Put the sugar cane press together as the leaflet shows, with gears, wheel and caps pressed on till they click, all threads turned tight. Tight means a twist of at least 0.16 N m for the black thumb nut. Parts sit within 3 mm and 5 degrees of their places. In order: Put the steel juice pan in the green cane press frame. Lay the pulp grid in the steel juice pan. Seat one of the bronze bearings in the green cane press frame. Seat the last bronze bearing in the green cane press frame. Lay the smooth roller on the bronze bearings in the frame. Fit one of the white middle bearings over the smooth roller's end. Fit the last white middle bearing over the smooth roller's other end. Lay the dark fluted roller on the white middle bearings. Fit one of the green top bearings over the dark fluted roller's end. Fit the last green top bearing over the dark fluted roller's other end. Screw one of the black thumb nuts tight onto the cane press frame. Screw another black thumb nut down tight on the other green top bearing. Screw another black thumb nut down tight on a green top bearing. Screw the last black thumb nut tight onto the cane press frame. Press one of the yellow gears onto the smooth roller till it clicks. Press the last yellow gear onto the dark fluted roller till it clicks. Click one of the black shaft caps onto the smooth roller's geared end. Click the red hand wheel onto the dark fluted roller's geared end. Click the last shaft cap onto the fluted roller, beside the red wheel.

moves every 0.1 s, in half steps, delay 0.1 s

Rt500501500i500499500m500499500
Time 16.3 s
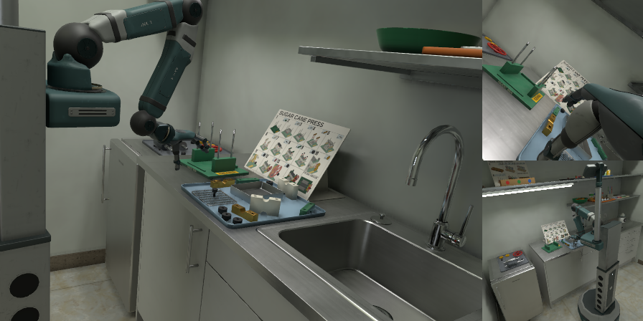C515 R467589577533588534567453557096t515488623i521606624m504606625e455473560

R511488505t500512501i500488501m500488500
R527468513499502502500t500511501i500487501
R545448519496504502500t500514501i500487501m500488500
R559432523496506502500t500513500i500488500m500488500
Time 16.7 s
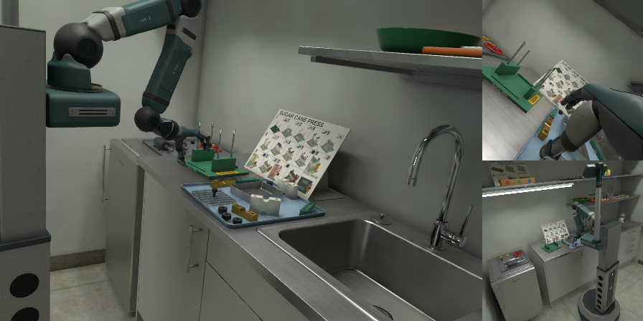C515 R471585579533588533568453556081t515498624i521594625m504596625e454468558

R565422520495506504500t500513500i500489500m500488500
R564418515495508504500t500512500i500490500m500488500
R560414510495508504500t500511500i500489500m500488500
R557412503495508504500t500510500i500488500m500488500
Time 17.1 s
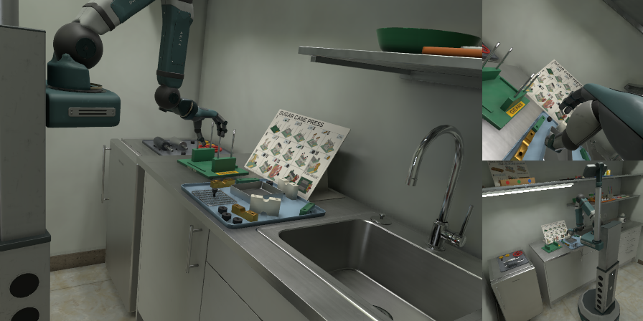C515 R484568583532590529572457555053t515513624i521581626m504582625e445447546

R554410497495508504500t500509500i500488500m500488500
R550408489495508504500t500509500i500494500m500495500
R544406483495508504500t500503500i500496500m500495500
R542406479495508504500t500503500
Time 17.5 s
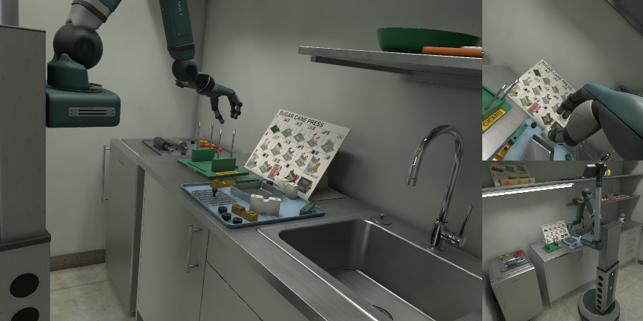C515 R495549582531592524576461552030t515524625i521568626m504570626e431433532

R538406477495508504500t500502499i500496499m500497499
R539406475495508504500t501509498i500494498m500496499
R538408474495508504500t500501500i500501500m499500500
R536410473495508504500m500501501
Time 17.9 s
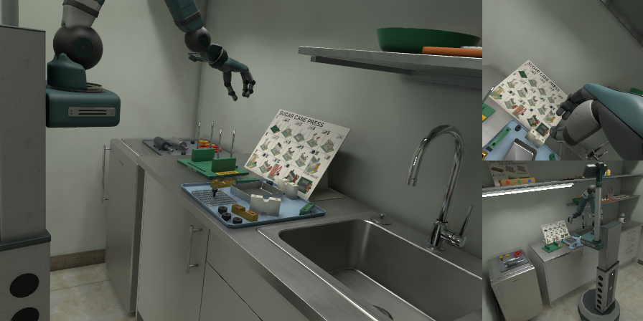C515 R503529577529594519580465548020t516529623i521563624m504566625e417426520

R532420475495508504500
R528430478495506504500i500501500
R522444483498504503500
R517460487499504502500
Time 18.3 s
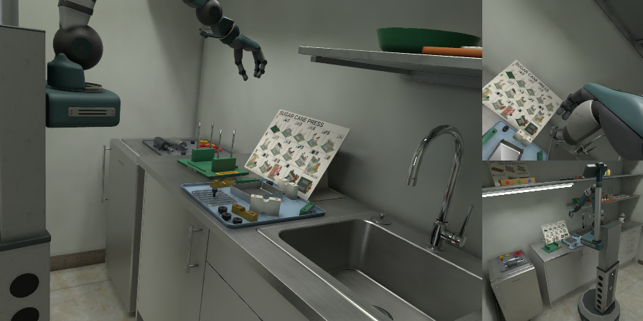C515 R509513572527595515584470545026t515527624i521567625m504567626e409423513

R511476490
hold
hold
hold
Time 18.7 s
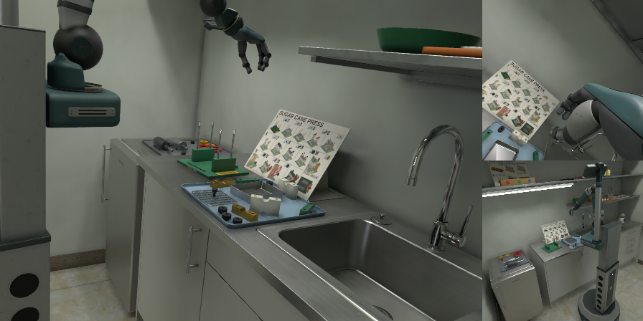C515 R511508571526595514585470544026t515527624i521567625m504567626e407423512

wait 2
R500504500
R500512500e500512500
R500522500e500524500
R500530500e498534499
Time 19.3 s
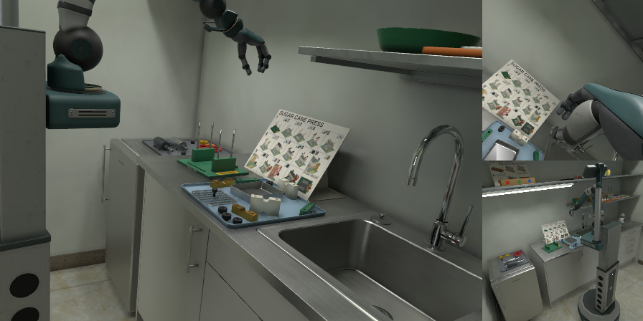C515 R511510571526595514585470544026t515527624i521567625m504567626e407424512

R500534500e500538500
R500544500e502542501
R500550500e505544503
R500552500e505544503
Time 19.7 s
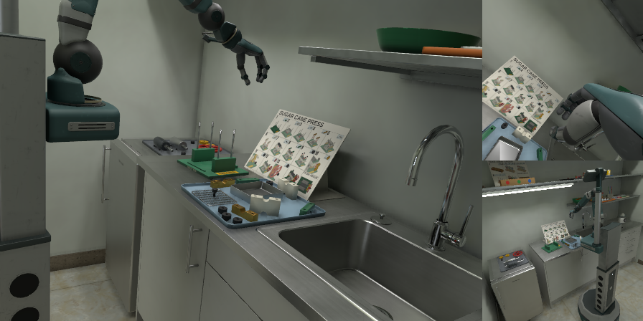C515 R511519571526595514585470544026t515527624i521567625m504567626e407432512

R500546500e502542501
R500540500e500542500
R500544500e502542501
R500542500e500542500
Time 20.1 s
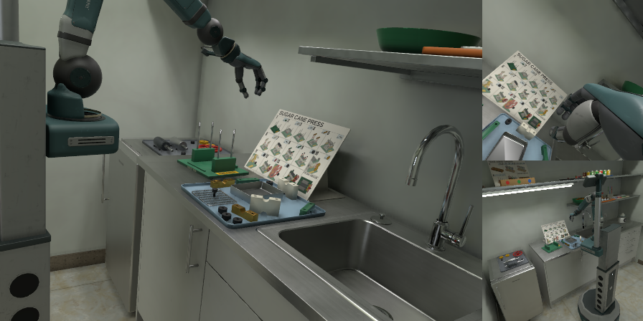C515 R511529571526595514585470544026t515527624i521567625m504567626e408441513

R501542498e500542500
R501538498e498542499
R500540500e500542500
R500542500e500542500
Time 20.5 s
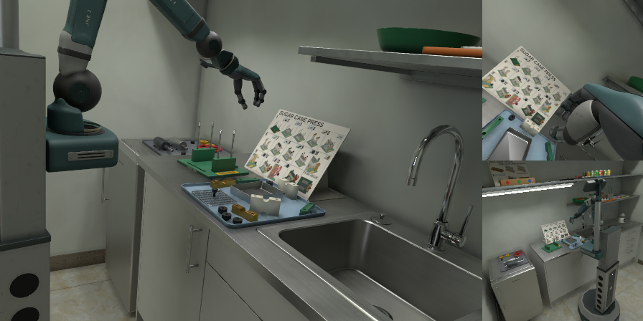C515 R511538571527595514585470544026t515527624i521567625m504567626e408450513

R500544500e502542501
R500542500e500542500
R500542500e500542500
R500540500e500542500
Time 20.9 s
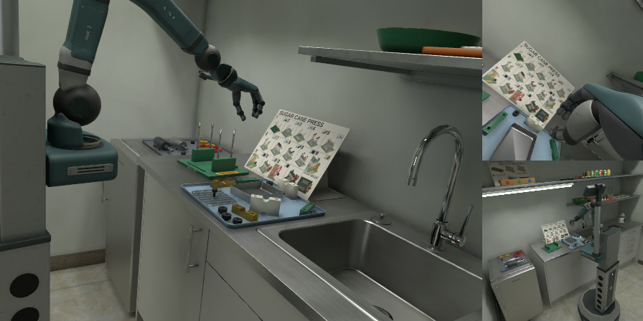C515 R511547571526595514585470544026t515527624i521567625m504567626e408459513

R500540500e500542500
R500542500e500542500
R500540500e500542500
R500540500e500542500
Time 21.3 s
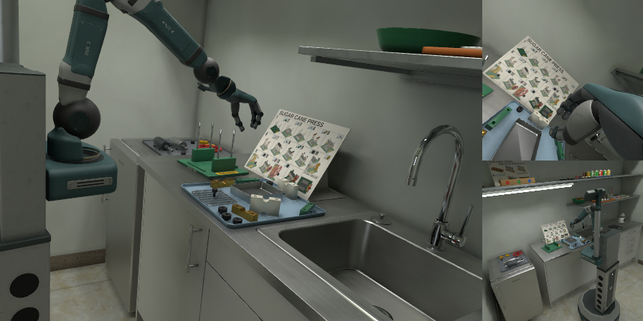C515 R511556571526595514585470544026t515527624i521567625m504567626e408468513

R501540498e500542500
R501542498e500542500
R500544500e500542500
R500542500e500542500
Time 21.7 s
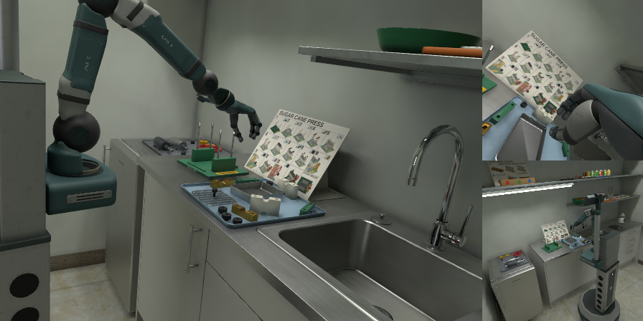C515 R511565571527595514585470544026t515527624i521567625m504567626e408477513

R500542500e500542500
R500542500e500542500
R500542500e500542500
R500540500e500542500
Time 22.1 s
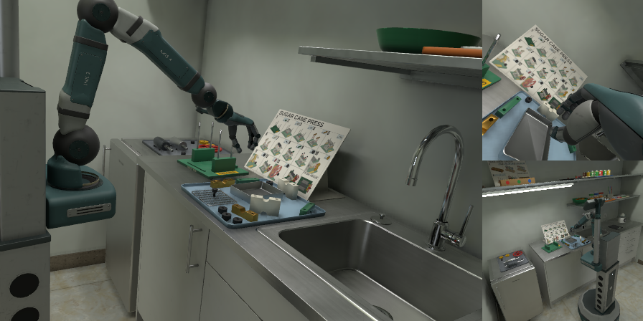C515 R511574571526595514585470544026t515527624i521567625m504567626e408486513

R500536500e497542498
R500528500e493542496
R500520500e495530497
R500512500e498514499
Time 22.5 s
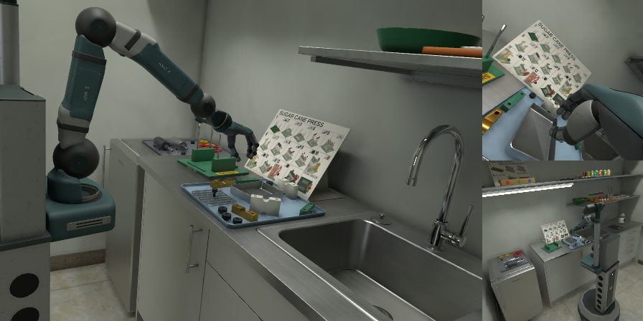C515 R511581571526595514585470544026t515527624i521567625m504567626e407495512

hold
hold
hold
hold
R523502482499506502500t500502500i500499500m500498500
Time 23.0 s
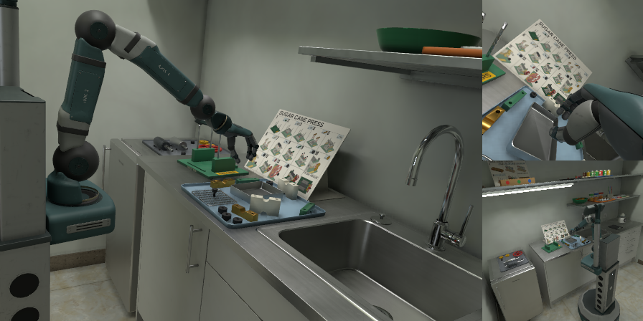C515 R511582571526595514585470544026t515527624i521567625m504567626e407497512

R550504463497510501500t500506499i500497499m500497499
R569508447498514499500t500503500i500499500m500498500
R579506436498518499500t500499500m500500499
R581506426498518499500m500501500
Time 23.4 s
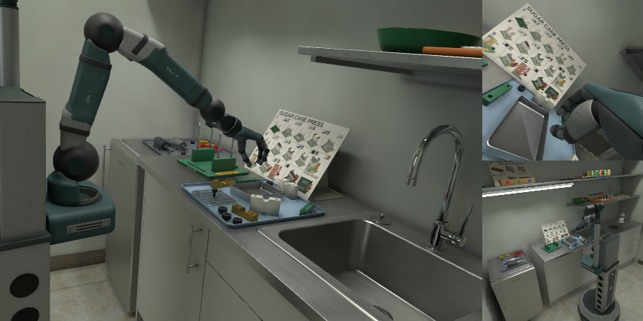C515 R522583563527596511588471537020t515530624i521565625m504565625e412498514

R578508419497518498500t500498500
R575508415497518498500
R572506413497518498500
R567506410497518498500
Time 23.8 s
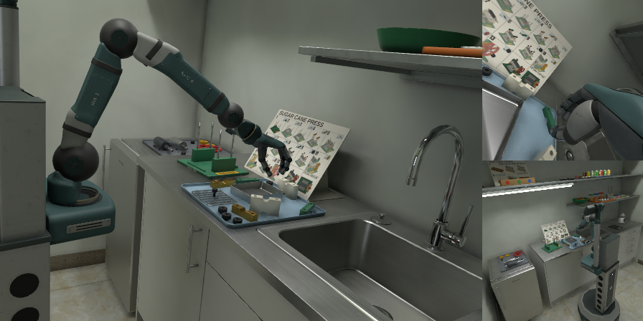C515 R538585547528596505592471526023t515528624i521566625m504566625e422500514

R564506408498518499500
R560506406498518499500
R558506402497518498500
R553506398497516498500
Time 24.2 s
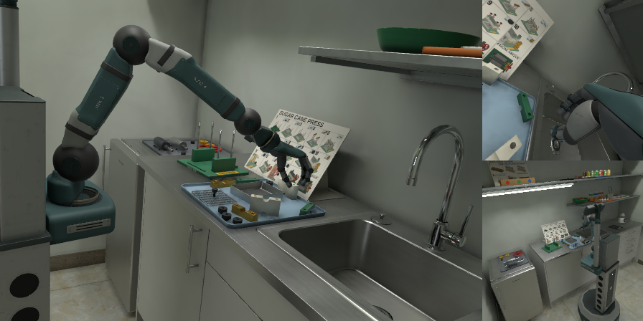C515 R552586528529596500595471514023t515528624i521566625m504566625e431503512

R548506398497516498500
R544506398497516498500
R541506395497516501500
R535506392497516501500
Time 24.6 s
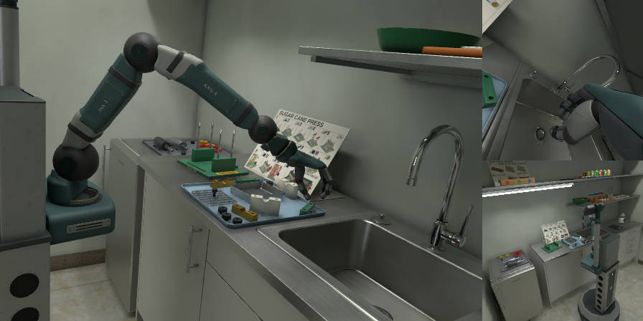C515 R562587507529595495596471504023t515528624i521566625m504566625e438506507

R533506393498516499500
R529506395498516499500
R524504399497514498500
R517504409497512498500
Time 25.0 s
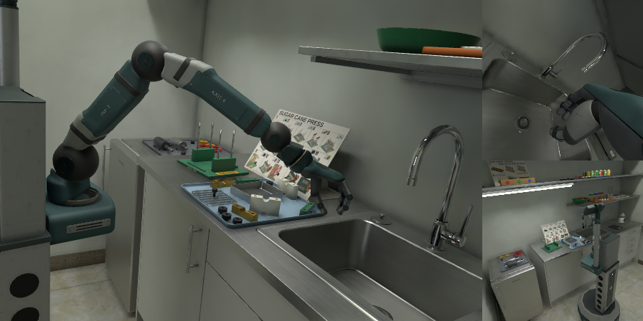C515 R569588485528596491596471493023t515528624i521566625m504566625e445511501

R512504422498510499500
R509502442497508501500
R506502457498506499500
R502502475500504500500
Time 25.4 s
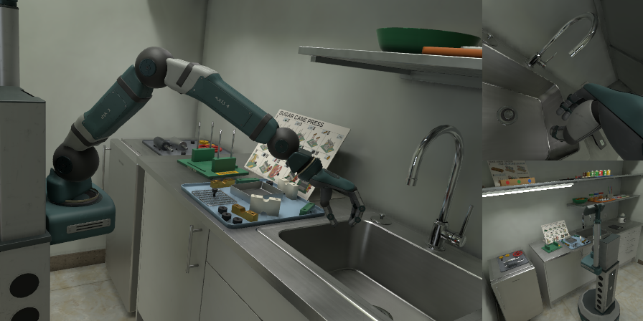C515 R571589471527595487595471487023t515528624i521566625m504566625e449514496

hold
hold
R500498500
hold
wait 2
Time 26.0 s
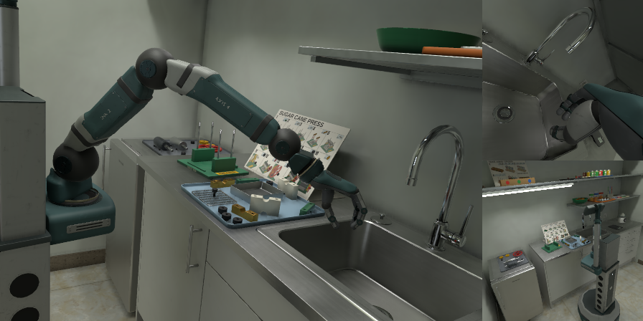C515 R572589469527595487595471486023t515528624i521566625m504566625e449515495

B499500503
B495500510
B490500521
B484500532
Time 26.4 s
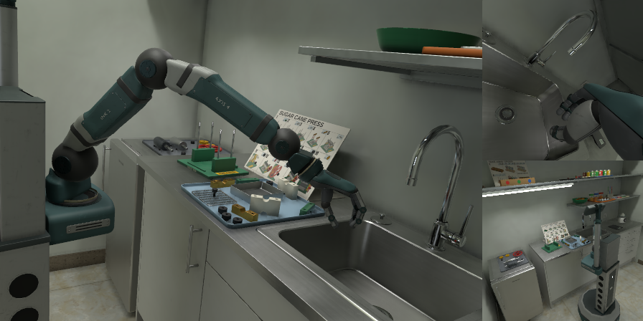C515 R571589471527595488595471487023t515528624i521566625m504566625e449515495

R499500502 B479499543
B474499553
R499500502 B470498561
B467498567
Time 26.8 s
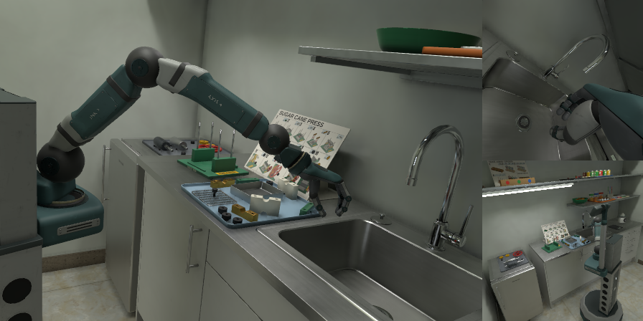C515 R566589490529595491596471500023t515528624i521566625m504566625e443515497

R499498501 B464498572
B462497576
B460497580
B460497580
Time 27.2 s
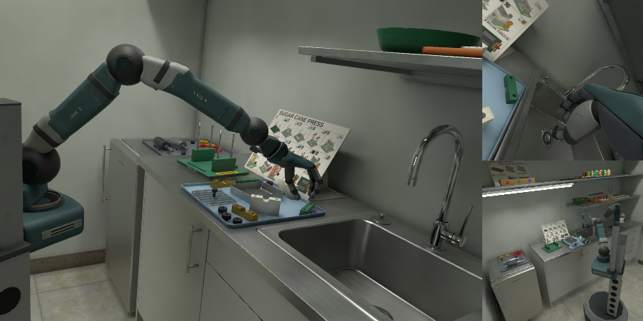C515 R552589519530595498593471522023t515528624i521566625m504566625e431515498

B461497579
R501500502 B462497577
B464497572
B466498566
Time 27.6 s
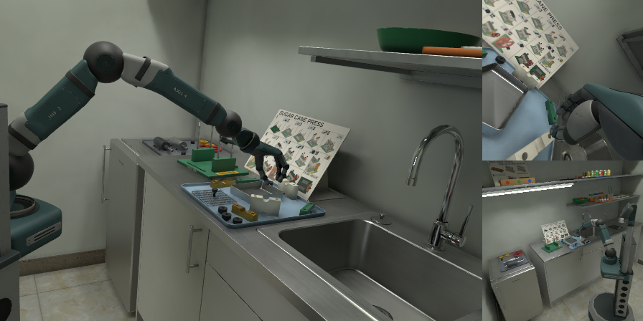C515 R532589545530595505586471543023t515528624i521566625m504566625e418515496

B470498559
B474498552
R501502502 B479499543
B484499531
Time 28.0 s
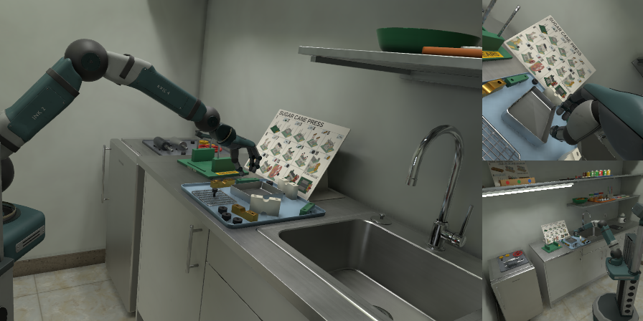C515 R513589560528595510577471557023t515528624i521566625m504566625e409515493

R502500500 B489499521
B495499512
R502500498
hold
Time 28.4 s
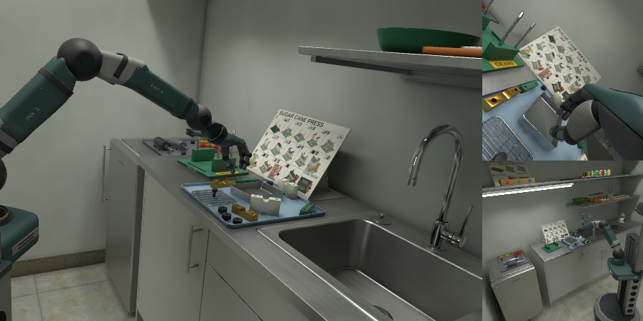C515 R507589563528595512574471561023t515528624i521566625m504566625e406515490

hold
hold
B500500500 E496496
E476479
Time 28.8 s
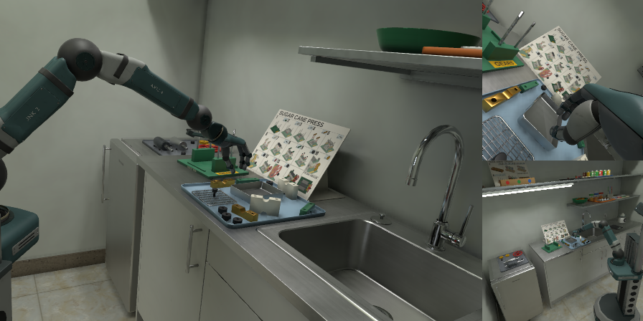C515 R507589564528595511574471561023t515528624i521566625m504566625e406515491

E445450
E412420
E391401
E388398
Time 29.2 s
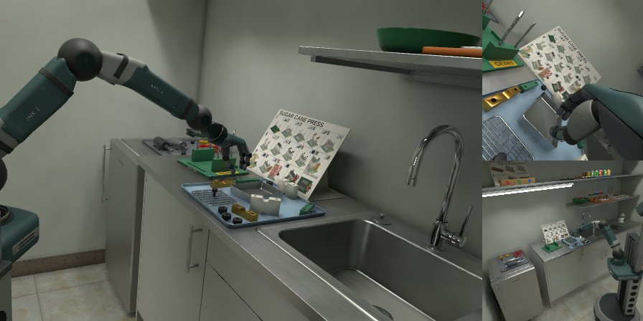C515 R507589564528595511574471561023t515528624i521566625m504566625e406515491

E405414
E438444
hold
hold
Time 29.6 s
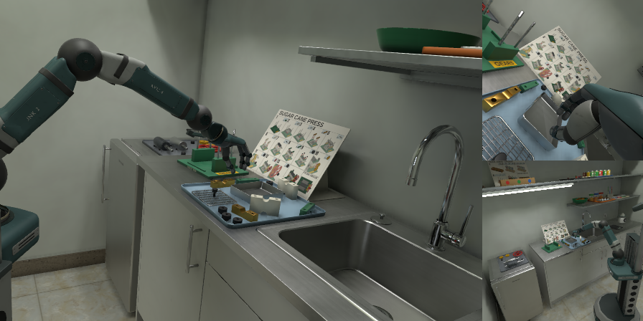C515 R507589564528595511574471561023t515528624i521566625m504566625e406515491

hold
hold
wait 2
R503528500
R506554503
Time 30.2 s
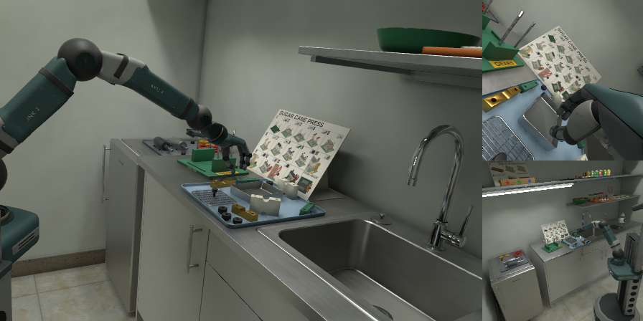C515 R507589564528595511574471561023t515528624i521566625m504566625e406515491

R510568504
R510564504501500499500
R509556503
R509546503
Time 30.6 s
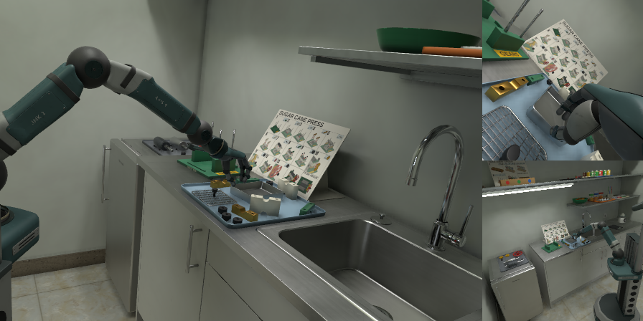C515 R509602564528595512574471561023t515528624i521566625m504566625e410519493

R509538503
R509532503
R506518503
hold
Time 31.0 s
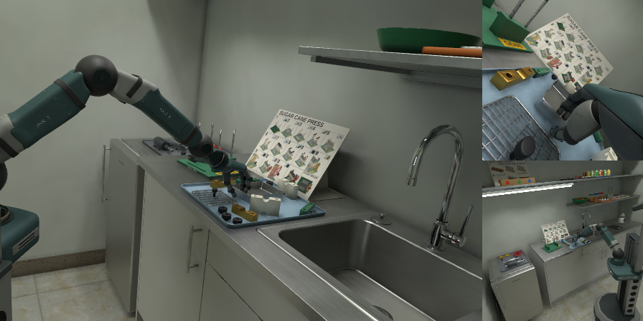C515 R511611565528595512574471560023t515528624i521566625m504566625e414524496

R500500500500500500500
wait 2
Rt500503500i500496500m500495500
hold
Rt500504500i500495500m500495500
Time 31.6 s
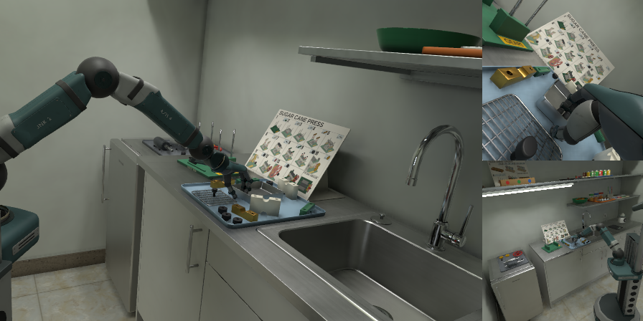C515 R511611565528595512574471560021t515529624i521565625m504565625e414524496

Rt500503500i500495500m500495500
Rt500503500i500495500m500495500
Rt500498500i500495500m500495500
Ri500495500m500495500
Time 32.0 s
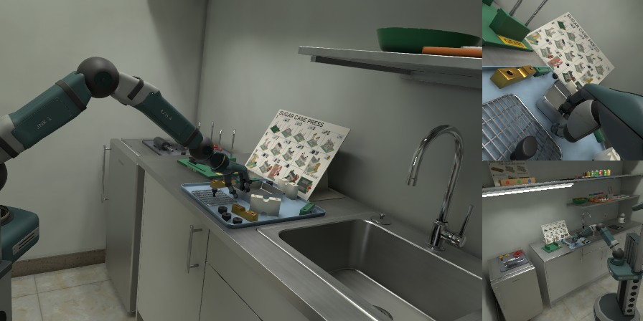C515 R511611565528595512574471560010t515533624i521559625m504558625e414524496

Ri500495500m500495500
Ri500494500m500500499
Rt500504500i500497499m500499499
Rt501517495i499491495m500495497
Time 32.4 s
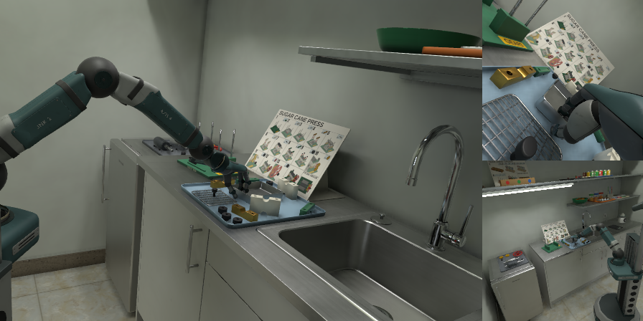C515 R511611565528595512574471560008t515531624i521554626m504554626e414524496

Rt503530488i498483490m501490495
Rt505536480i498477486m501486493
Rt505533482
Ri496477487
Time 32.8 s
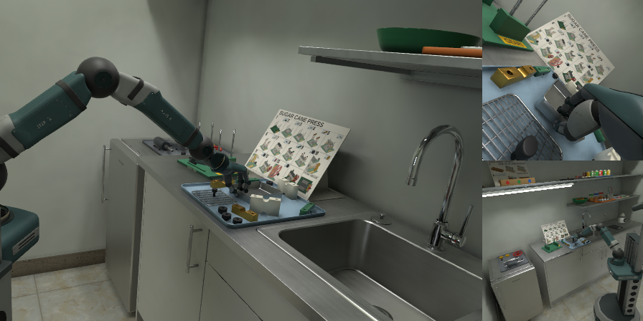C515 R511612565528595512574471560000t516538622i522550624m505551624e414524496

hold
R500490500
R500472500
R501452499503500497500
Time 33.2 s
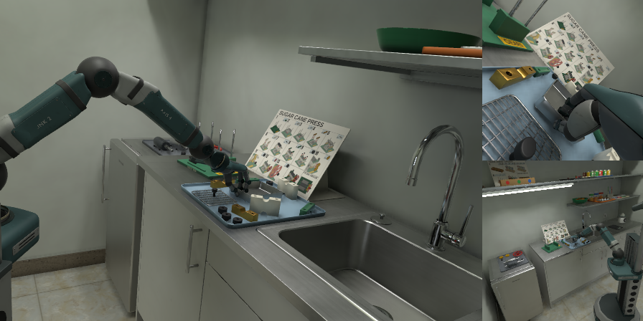C515 R511610565528595511574471560000t515539622i521550624m504551624e414524496

R503438491503502494500
R512438473503504494500i497476486m501487492
R524442448503510497500
R533450427501514499500
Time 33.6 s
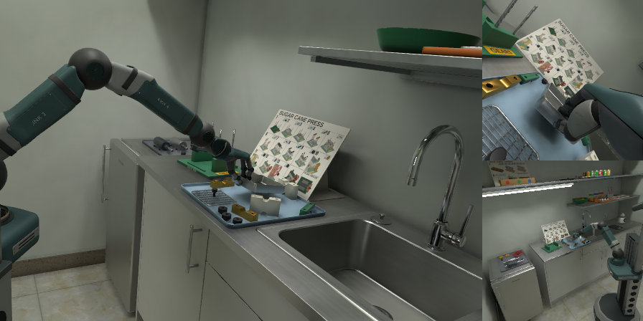C515 R513598561531594512574467558000t515539622i521551624m506552625e411519493

R539454416501514499500
R537456411500516497500t505531483i497476486m497485491
R536456407500516500500
R533458407500516500500
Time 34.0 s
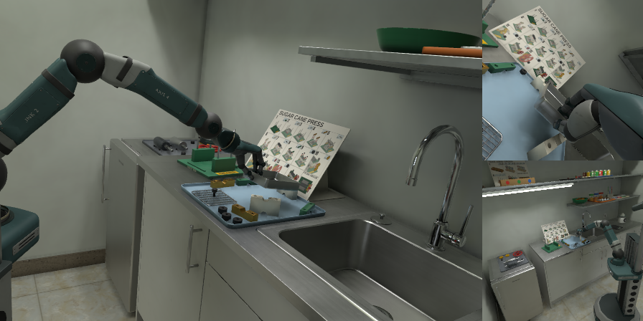C515 R521588544533594510580467550000t515539622i521551624m506552625e409515485

R532458406500516500500
R529456403499516499500
R526456403499516499500
R523456403500516497500
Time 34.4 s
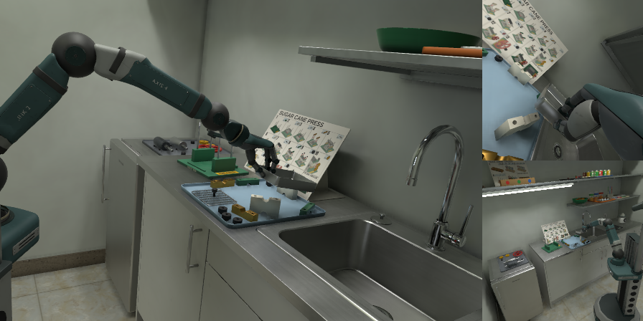C515 R527580524534594506586467540000t515539622i521551624m505552625e408512478

R520456403501516499500
R516454402500516500500
R513456402500516500500
R512456401499516499500t506530484
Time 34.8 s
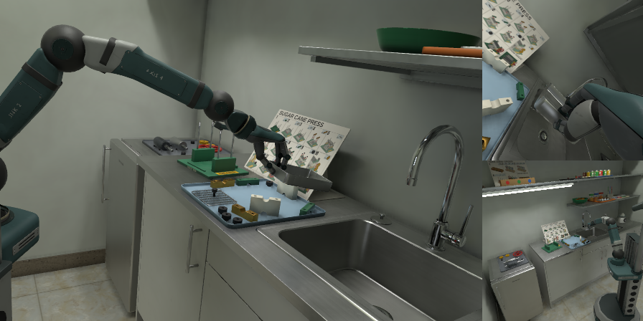C515 R531570504534594502590467530000t515539622i521551624m505552625e405509471

R507456399499516499500
R503456401500516500500
R502456405500516500500
R501460412499514499500
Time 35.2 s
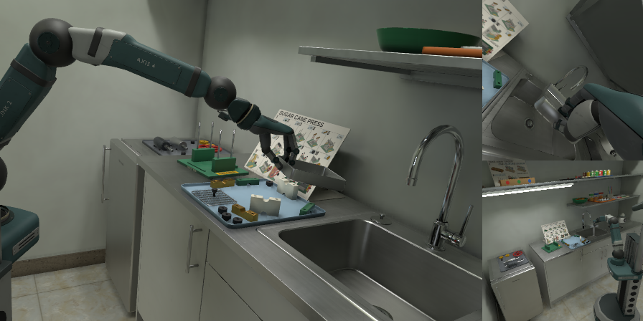C515 R532561483534594498593467519000t515539622i521551624m505552625e402506466

R498466426500512497500
R496472441500510497500t507530484m501484490
R497480453500508500500
R498486470
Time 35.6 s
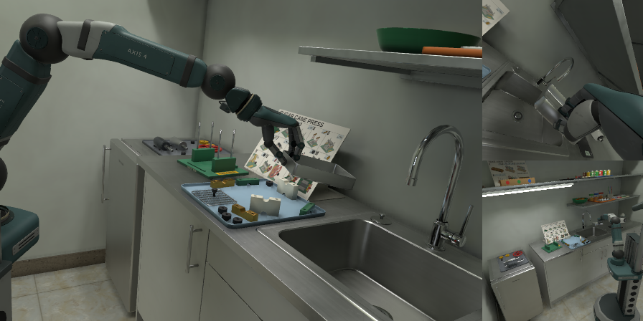C515 R532555469534594495594467511000t515539622i521551624m504552625e400505462

R500494486
R498496496499500499500
hold
hold
hold
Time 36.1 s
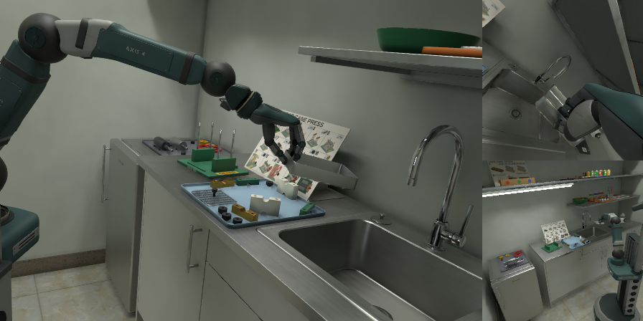C515 R532554466534594494594467510000t515539622i521551624m503551624e399505461

R480520503501500493500
R458542510501498487500
R437560514500498483500
R428570515499498480500
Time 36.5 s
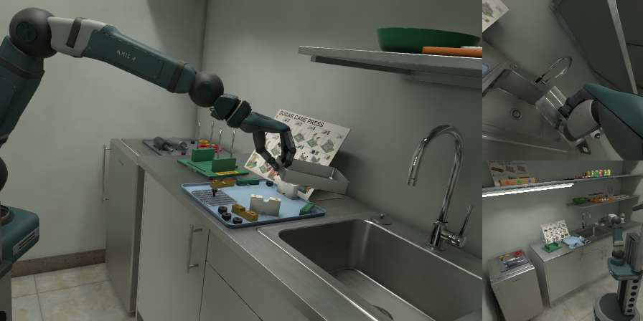C515 R526560467539592495592461511000t516539622i521551624m503551624e395503461

R425578515502498480500
R425578515502498480500
R427576513501496482500t505530485i498475485m502485490
R430572513501496482500
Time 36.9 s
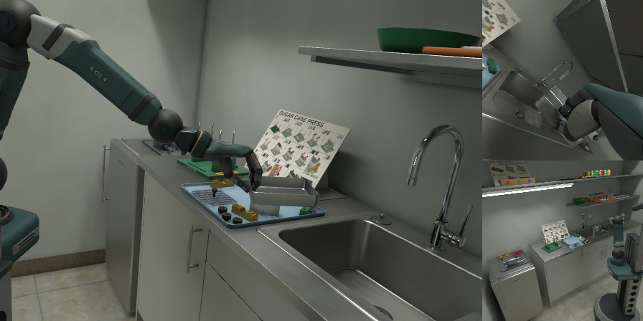C515 R511576470552585496585448512000t516539622i521551624m503551624e385499462

R438562510502498483500
R449552507501498487500
R462542505500498489500
R475528503500498492500
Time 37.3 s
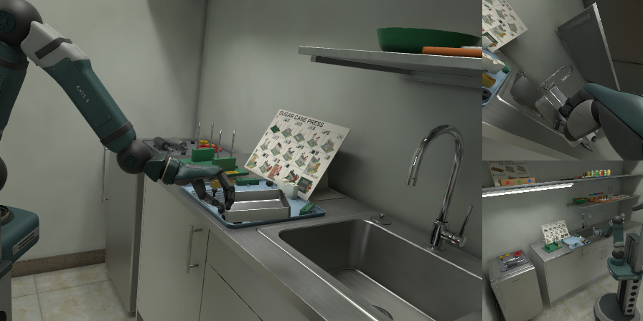C515 R499588472562579498578439513000t515539622i521551624m504551624e384499462

R486514503
hold
hold
hold
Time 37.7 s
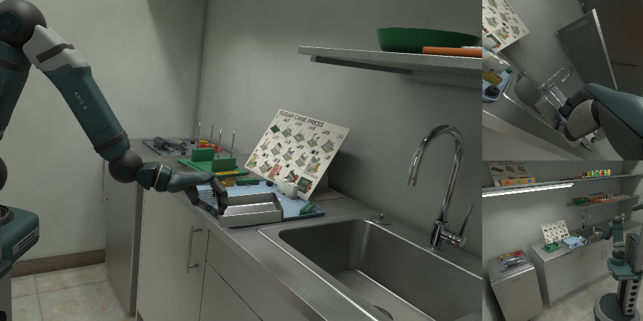C515 R496591473564577498577437513000t515539622i521551624m504551624e386500462

hold
B503500503
B511500511
B522500523
B533501536
